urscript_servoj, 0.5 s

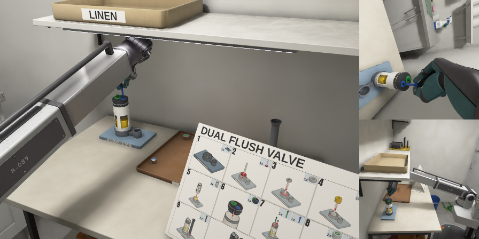R joints -20 105 244 44 -89 -116, 712 381 220, 43 33 -84, -64 77 -3, 4, tips 14 36 122, 24 56 121, 6 54 123, -8 29 70, -17 31 62. Torso joints 508. Base. Camera 119 -657 661, 57 69 -44, 76 -65 -1
servoj([-0.3457, 1.8387, 0.244, 0.7716, -1.5508, -2.0223])
rq_move(244)
set_thumb([0.014, 0.036, 0.122])
set_index([0.024, 0.056, 0.121])
set_middle([0.006, 0.054, 0.123])
set_ring([-0.008, 0.029, 0.070])
set_little([-0.017, 0.031, 0.062])
set_torso([0.508])
set_base([0.000, 0.000, 0.0000])

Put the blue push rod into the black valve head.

servoj([-0.3533, 1.8308, 0.252, 0.7484, -1.5722, -1.9994])
rq_move(255)
set_thumb([0.015, 0.039, 0.121])
set_index([0.023, 0.054, 0.121])
set_middle([0.006, 0.052, 0.122])
set_ring([-0.008, 0.029, 0.069])
set_little([-0.016, 0.032, 0.063])
